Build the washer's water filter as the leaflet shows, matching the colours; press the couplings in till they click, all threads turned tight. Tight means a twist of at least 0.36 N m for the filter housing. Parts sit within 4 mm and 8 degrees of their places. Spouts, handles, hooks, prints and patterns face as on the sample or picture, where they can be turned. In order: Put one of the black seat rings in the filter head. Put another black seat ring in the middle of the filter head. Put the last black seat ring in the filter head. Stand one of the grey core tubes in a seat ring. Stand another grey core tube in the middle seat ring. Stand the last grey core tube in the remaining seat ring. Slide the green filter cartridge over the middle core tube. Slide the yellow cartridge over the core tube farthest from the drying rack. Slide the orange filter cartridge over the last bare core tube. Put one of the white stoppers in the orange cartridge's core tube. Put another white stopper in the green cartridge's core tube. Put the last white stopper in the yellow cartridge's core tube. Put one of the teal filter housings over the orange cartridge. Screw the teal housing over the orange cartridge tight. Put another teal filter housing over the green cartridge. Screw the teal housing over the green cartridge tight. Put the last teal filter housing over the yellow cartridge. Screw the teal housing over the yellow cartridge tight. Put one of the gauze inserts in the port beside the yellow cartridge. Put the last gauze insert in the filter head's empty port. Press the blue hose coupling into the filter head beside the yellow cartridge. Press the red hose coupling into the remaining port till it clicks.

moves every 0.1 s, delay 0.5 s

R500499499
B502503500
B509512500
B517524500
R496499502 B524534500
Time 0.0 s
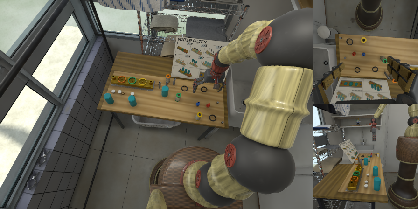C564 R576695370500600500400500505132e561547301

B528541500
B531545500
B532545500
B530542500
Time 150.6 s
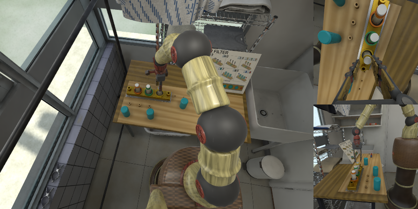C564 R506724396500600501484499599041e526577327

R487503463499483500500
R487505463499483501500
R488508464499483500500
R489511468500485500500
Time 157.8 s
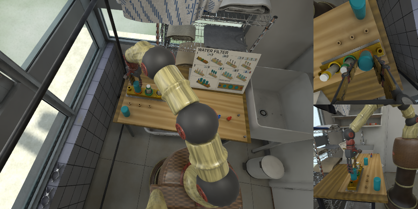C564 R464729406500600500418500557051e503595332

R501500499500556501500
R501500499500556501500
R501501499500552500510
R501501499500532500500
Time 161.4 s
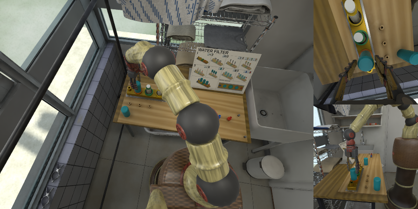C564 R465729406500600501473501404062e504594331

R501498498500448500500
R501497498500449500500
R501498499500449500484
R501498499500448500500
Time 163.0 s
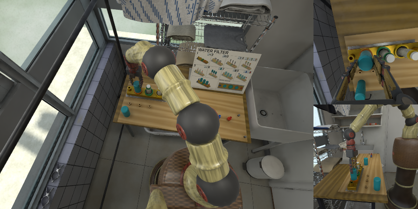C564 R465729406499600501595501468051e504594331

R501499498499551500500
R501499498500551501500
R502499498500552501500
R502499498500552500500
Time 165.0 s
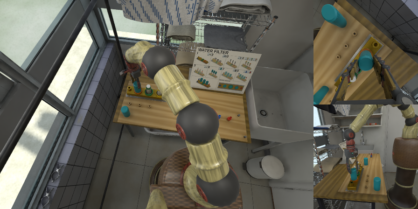C564 R465729406500600500456500590051e504595332

R501499498500548500510
R501499498500530500500
hold
hold
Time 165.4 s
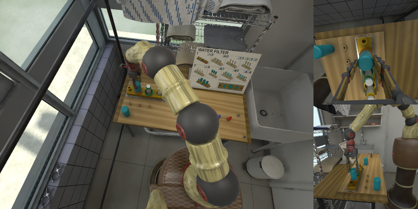C564 R465729406500600500533500594051e504595332

hold
hold
hold
hold
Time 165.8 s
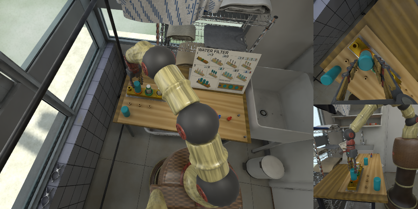C564 R465730406499600500578500562051e504595332

hold
hold
R501497499501479500500
R501497499501457500500
R501498499500448500500
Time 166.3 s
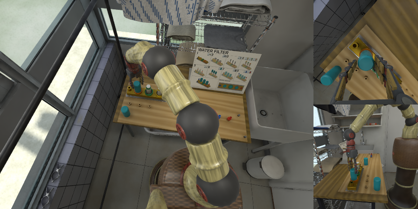C564 R465730405500600500578500563061e504595332

R501499498500448500500
R501498499500448500500
R501497499500448500500
R502498499500449500500
R502498499500449500500
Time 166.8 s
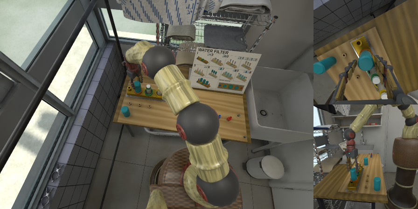C564 R465729406500600501546499589061e504594332

R501498499500448500500
R501498499500448500500
R501498499500448500500
R501497499500448500500
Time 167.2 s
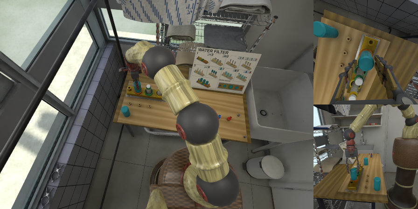C564 R465730406500600500469500595061e504595332

R501497499501449500500
R501498499501449500500
R501498498500448500500
R501498498500448500500
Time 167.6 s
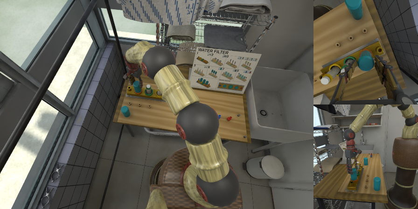C564 R465730406500600500411500545061e504595332

R501498499500448500500
R501498499500448500500
R501498499500449500500
R501498499500449500500
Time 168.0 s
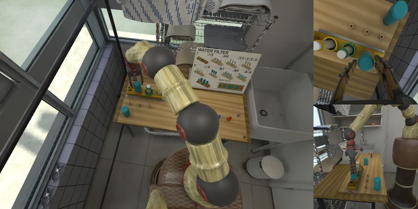C564 R465730406500600501405500469061e504594332

R501498499500448500500
R501498499500448500500
R501497499501448500500
R501498499501448500500
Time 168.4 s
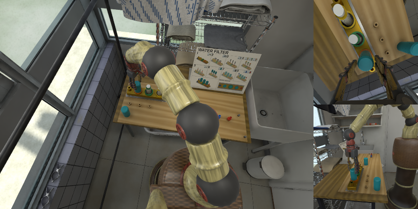C564 R465730406500600500455500411061e504595332

R501498499500449500500
R501498498500449500500
R501498499500448501500
R501497499500448500484
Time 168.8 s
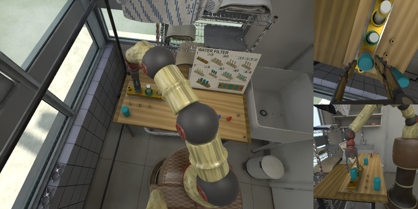C564 R465730406500600500531500405061e504595332

R501498499500448500500
R500498499500452500500
R501498498500470500500
R501497499500493500500
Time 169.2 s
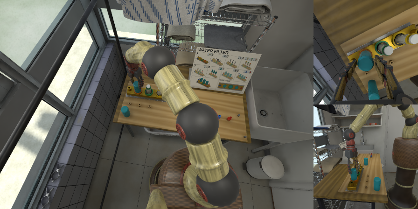C564 R465730406500600501589500455061e504595332

R501497499500521501500
R501498499501542501500
R501498499500550500500
R501498499500552500500
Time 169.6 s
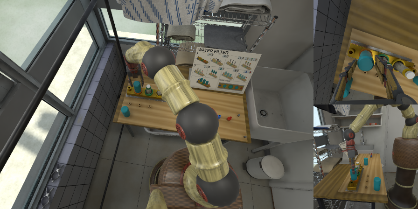C564 R465730406500600500597500525061e504595332

R501498499500552500500
R501498499500552500500
R501498499500552500500
R501498499500552500500
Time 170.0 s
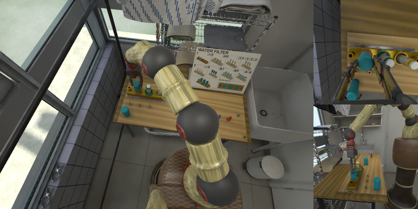C564 R465730406500600501599500488051e504595332

R501498499500552500500
R501498499500551501500
R501498499500551501500
R501498499500552500500
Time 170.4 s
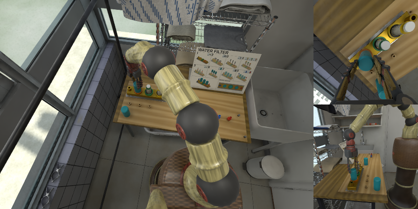C564 R465730406500600500561500421051e504595332

R501498499500552500500
R501498499500552500500
R501498499500552500500
R501498499500552500500
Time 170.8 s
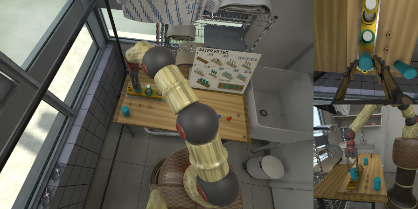C564 R465730406500600500488500401051e504595332

R501498499500552500500
R501498499500552500500
R501498499500551500500
R501498499501551500500
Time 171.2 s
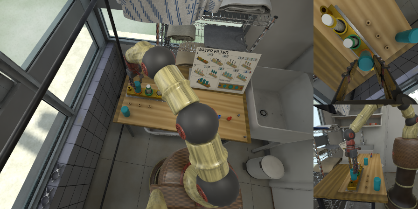C564 R465730406500600500421500439051e504595332

R501498499501552500500
R501498499500552500500
R501498499500552500500
R501498499500552500500
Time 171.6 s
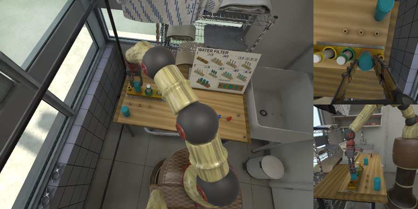C564 R465730406500600500401500513051e504595332

R501498499500552500500
R501498499500552500500
R501498499500551500500
R501498499500551500500
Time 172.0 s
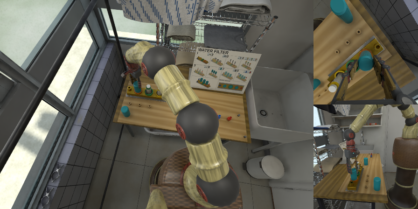C564 R465730406500600500439500579051e504595332

R502498499500552500500
R502498499500549500510
R502498499500530500500
R501498499500510500500
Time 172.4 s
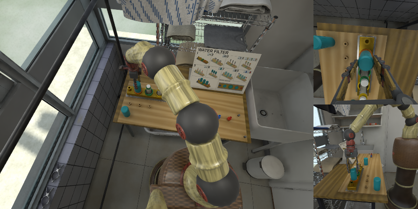C564 R465730406500600500514500599051e504595332

hold
hold
hold
R501498498
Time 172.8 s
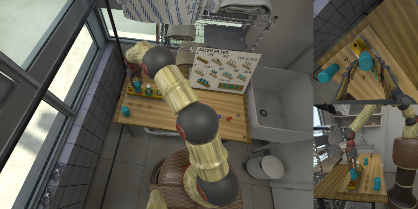C564 R465730406500600500576500565051e504595332

hold
hold
hold
R501498499500479500500
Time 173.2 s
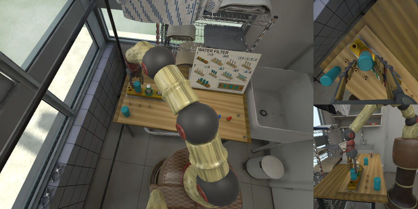C564 R465730406500600500578500563061e504595332

R501498499500457500500
R501498499500448500500
R501498499500448500500
R501498498500448500500
R501498498500448501500
R501498499500449501500
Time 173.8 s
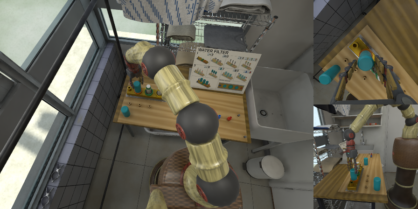C564 R465730406500600500569500572061e504595332

R502497499501449500500
R501498499501448500500
R501498498500448500500
R501499498500449500500
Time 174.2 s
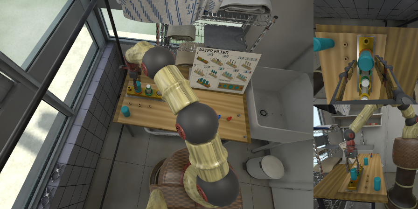C564 R465730406500600500498500600061e504595332

R501498499500449500500
R502498499500448500500
R501498499500448500500
R501498499500448500500
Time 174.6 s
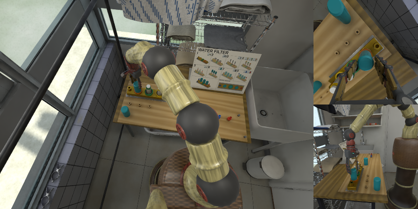C564 R465730406499600501428499569061e504595332

R501497499501448500500
R501497499501449500500
R501498498500449500500
R501499498500448500500
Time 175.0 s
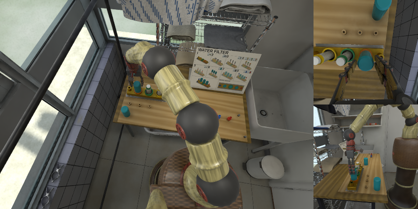C564 R465730406499600500400499498061e504595332

R501498499500448500500
R501497499500449500500
R501498499501449500484
R501498499501448500500
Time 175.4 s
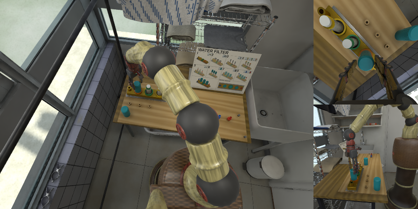C564 R465730406499600501431500428061e504595332

R501498498500452500500
R501498498500470500500
R501498499500493500500
R501498498500521500500
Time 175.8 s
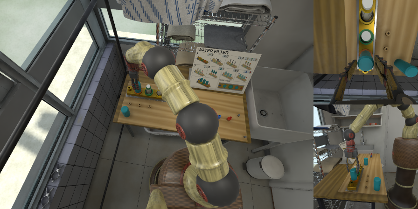C564 R465730406500600500502500400061e504595332

R501498498500542500500
R501498498500550500500
R501498498500552500500
R501498498500552500500
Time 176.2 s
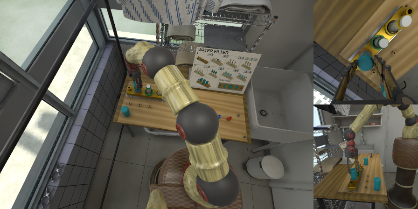C564 R465730406500600501562501421052e504595332

R501498498500552501500
R501498498500552501500
R501498499500552500500
R501498499500552500500
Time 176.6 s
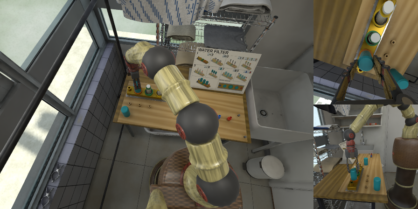C564 R465730406500600500516500401051e504595332

R501498499500552500500
R501498499500552500500
R501498499500552500500
R501498499500552500500
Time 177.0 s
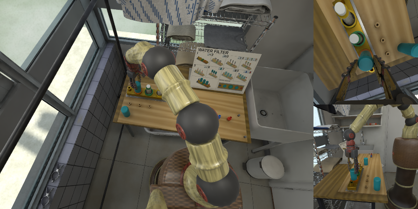C564 R465730406500600501441500419051e504595332

R501498499500552500500
R501498499500552500500
R501498499500552500500
R501498499500552500500
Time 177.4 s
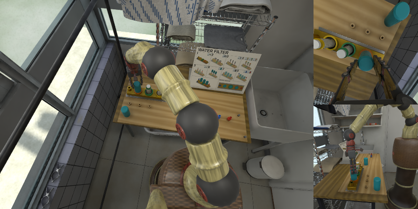C564 R465730406500600500401500485051e504595332

R501498499500552500500
R501498499500552500500
R501498499500548500500
R501498499500530500500
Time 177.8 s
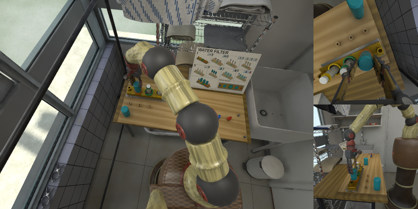C564 R465730406500600500420500560051e504595332

hold
hold
R501498499500500500500
hold
